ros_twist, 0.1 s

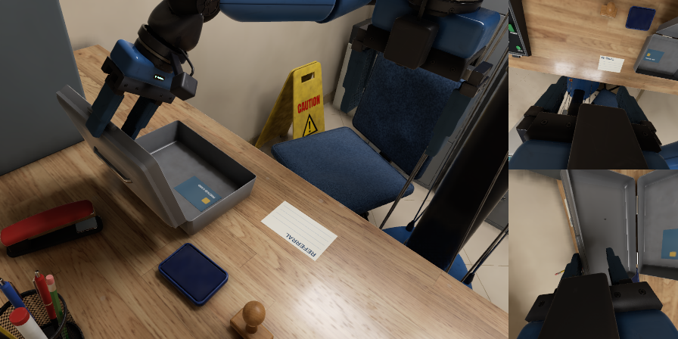R 800 -418 205, 55 -21 -81, -83 0 -56, 48. L 633 -93 318, 0 0 -100, 0 -100 0, 94. Camera 989 13 533, -57 -47 -67, -69 72 7

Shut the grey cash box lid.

right_twist: {linear: {x: -0.143, y: -0.002, z: 0.024}, angular: {x: 0.00, y: -0.14, z: 0.09}}
right_gripper: {position: 0.047}
left_twist: {linear: {x: 0.000, y: 0.001, z: 0.000}, angular: {x: 0.00, y: 0.00, z: 0.00}}
left_gripper: {position: 0.094}
